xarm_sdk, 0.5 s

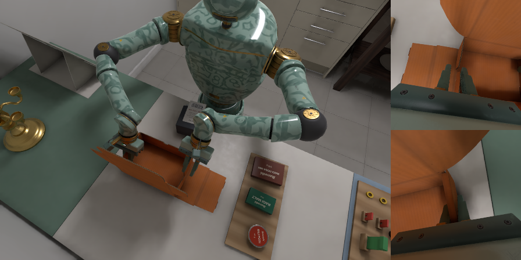R 674 -155 21, 45 3 -89, 6 -100 -1, 9. L 611 95 88, 61 -1 -79, -1 -100 1, 22. Base. Camera 793 211 803, -42 -21 -88, -47 88 1
right.set_servo_cartesian([674.1, -155.2, 20.7, -179.6, -27.0, 3.0])
right.set_gripper_position(72)
left.set_servo_cartesian([611.3, 94.9, 88.3, 179.5, -37.7, 0.0])
left.set_gripper_position(172)
base.move(0.0, 0.0, 0.0)

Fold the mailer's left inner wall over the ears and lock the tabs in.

right.set_servo_cartesian([676.2, -156.6, 13.9, -179.7, -27.7, 2.8])
right.set_gripper_position(61)
left.set_servo_cartesian([611.7, 173.6, 101.0, 167.0, -23.0, 4.0])
left.set_gripper_position(62)
base.move(0.1, 0.0, 0.0)
